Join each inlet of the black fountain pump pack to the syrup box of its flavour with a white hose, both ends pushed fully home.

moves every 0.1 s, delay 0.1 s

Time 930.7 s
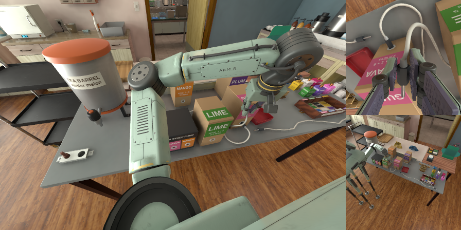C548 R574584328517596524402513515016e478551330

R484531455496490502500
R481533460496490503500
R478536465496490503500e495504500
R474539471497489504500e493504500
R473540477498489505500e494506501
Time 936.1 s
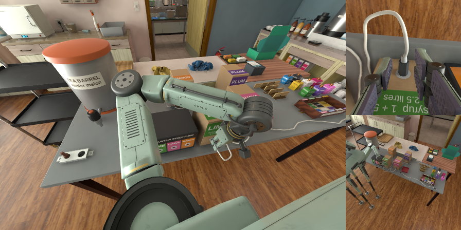C548 R549612310500598521404506473031e464556328

R496454492497496492500
R492452498498495493500
R488453505498494494500
R480459510498494496500
R473466514498494498500e469490479
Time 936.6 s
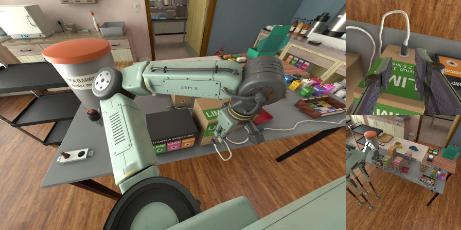C548 R545588308511598518408517464031e455551323

R466475517499494500500e463487472
R460483520500494501500e462495471
R456488522501494502500e460495466
R456492521501494503500e465497467
R461494519501495503500e472497470
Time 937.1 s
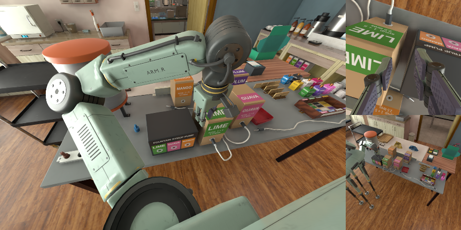C548 R525577318509598518412516455031e436548308

R470496515501496502500e479493472
R479497511501497502500e485491478
R487498506500498501500
R494499503
hold
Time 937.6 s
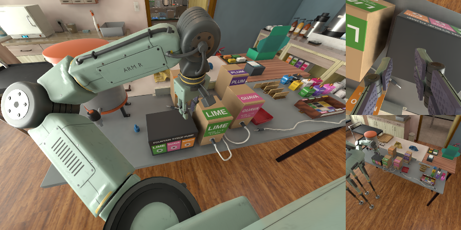C548 R512576324505598519415515450031e426546296

R500500500
hold
hold
B500498500
B499494500
B497490500
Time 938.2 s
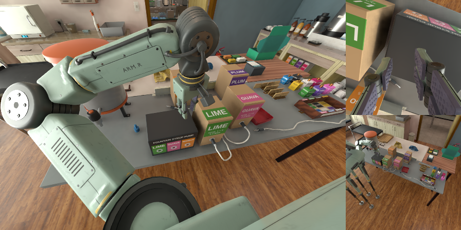C548 R512576324505598519415514450031e425547296

B496486500
B496481500
B495477500
B494474500
B493471500
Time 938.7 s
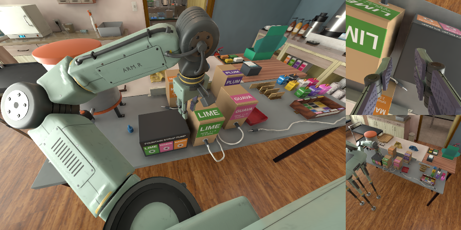C548 R512576324505598519415514450031e424547296

B492468501
B491464501
B491462500
B491459500
B490458500
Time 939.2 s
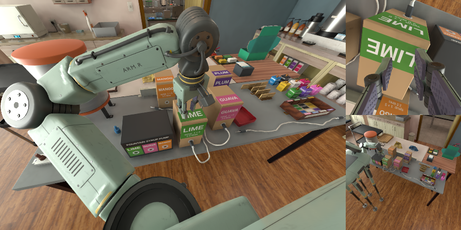C548 R512576324505598519415514450031e423547296

B490456500
B490456500
B489454500
B489454500
B489455500
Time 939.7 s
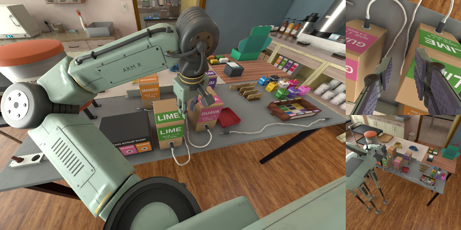C548 R512576324505598519415514450031e423547296

B489455501
B490456501
B490457500
B491459500
B491461500
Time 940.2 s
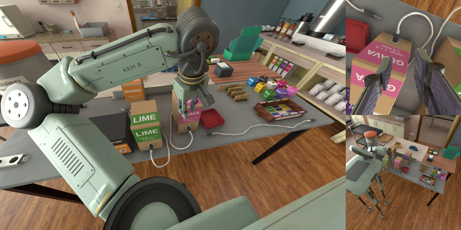C548 R512576324505598519415514450031e423547296

B491464500
B492466500
B493469501
B494474500
B494477500
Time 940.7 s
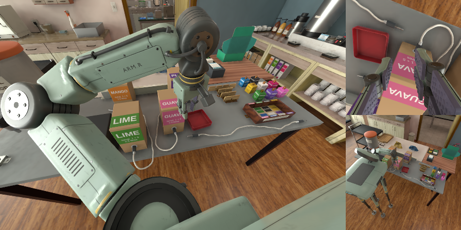C548 R512576324505598519415514450031e424547296

B495481500
B496484500
B498489500
B499493500
hold
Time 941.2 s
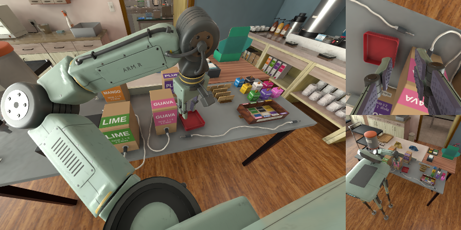C548 R512576324505598519415514450031e425547296

hold
hold
R495500502500499500515
R489500504
R479499507501498501500e489502485
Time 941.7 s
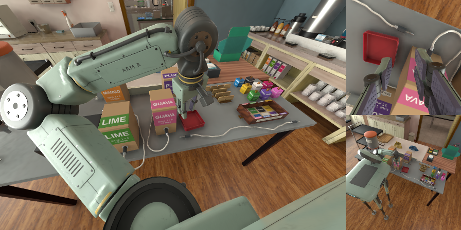C548 R511576324505598519415514449034e425547296

R470498510502496502500e483494471
R460497513502495502500e480498466
R451497516503494503500e479499460
R446498518503494503500e481499458
R445497518503493504500e484502463
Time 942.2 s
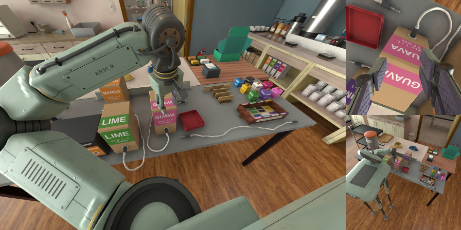C548 R491575331500597523419513443046e416547281

R445497518503493503500e488500464
R445497519503493503500e491496464
R444497518503493504500e493499471
R446498518503493503500e493506480
R446501518502493502500e494509486
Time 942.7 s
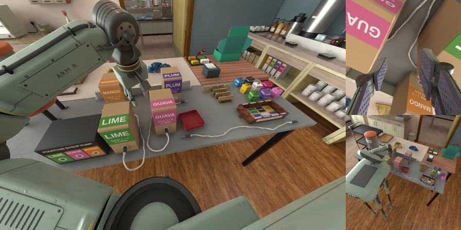C548 R461573340492596527426512434046e410547263

R446503518501493502500e494510488
R446505517501494501500e496510493
R445507518500493501500e496510494
R445508518500493500500e497509498
R445509518500493500500e498508501
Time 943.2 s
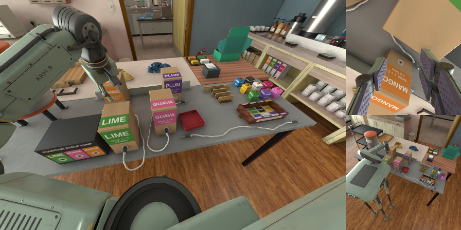C548 R433575349487596526434512426046e407552257

R447509517500494500500e498508503
R447510517499493500500e499507506
R449512518499493499500e500506510
R452516518498493499500e501506514
R458524517497494497500e501510517
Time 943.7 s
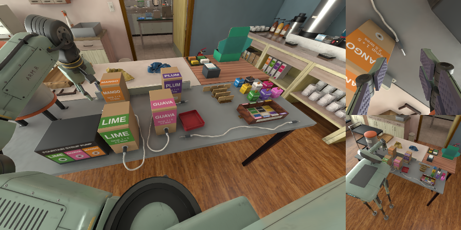C548 R405581357487596523444512418046e406556260

R466532516497494495500e501514519
R475540515496494494500e501519520
R483545513495494493500e502520521
R489543511495495493500
R493536509496496494500
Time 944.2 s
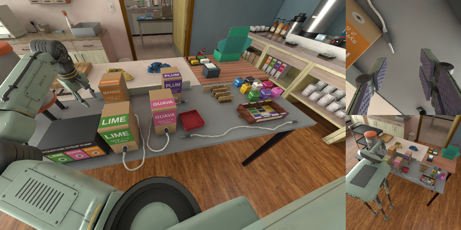C548 R389599364495599514455510412046e407563269

R495525507497497496500
R497515504498498498500
R499506502
hold
hold
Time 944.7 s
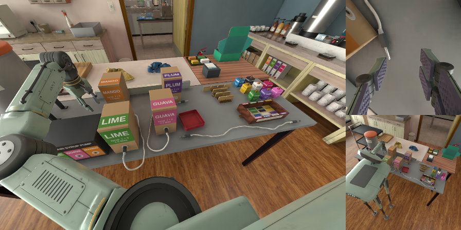C548 R387609367500600510458509409046e408569275

R501500500
R500501500
R499505503499500499500
R498510507497499499500
R497518512496498498500
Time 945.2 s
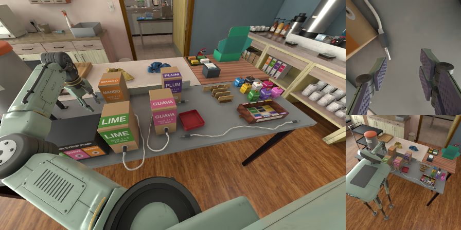C548 R387610368501600509459508409046e408569276

R496525515495498497500
R496528514495498497500
R497528513495498498500e514507527
R498525508e508507515
R499522503e501508504
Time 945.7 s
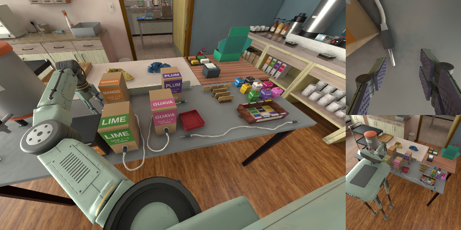C548 R385624374506600500462502407046e415574290

R499518499
R499511497500500501500
R500506492499498501500
R500503487499495502500
R499501482500492503500
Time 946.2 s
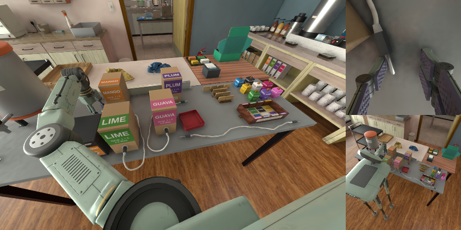C548 R385630372504600499464501407046e414577289

R500501478501489503500
R501500476501486502500
R502500477500485502500
R503499477500483502500e490499473
R504500477500482502500
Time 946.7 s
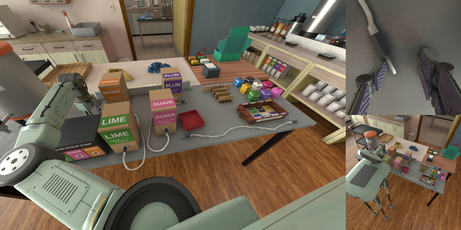C548 R386631361499600500486500401046e407579275

R504499480500483502500
R504500486499485501500
R502499497499489501500
R500499507500493501500
R499499511500496501500
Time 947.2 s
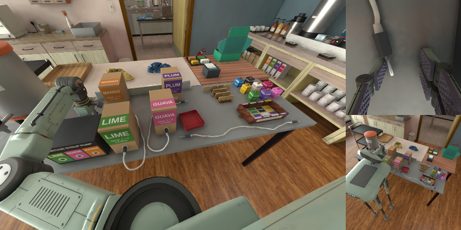C548 R387630354496600500513500401046e405579266

R499500509
R499500505
hold
hold
hold
R499500504499498504500
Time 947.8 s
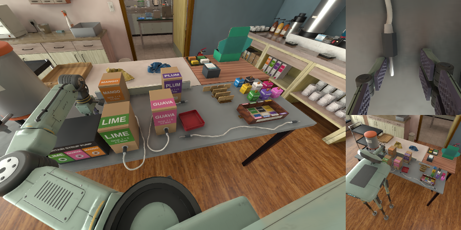C548 R387630357495600499515500401046e406579269

R499500508499497507500
R504499510499497507500
R509499508499498505500e502494508
R514499507
R517500506500499501500
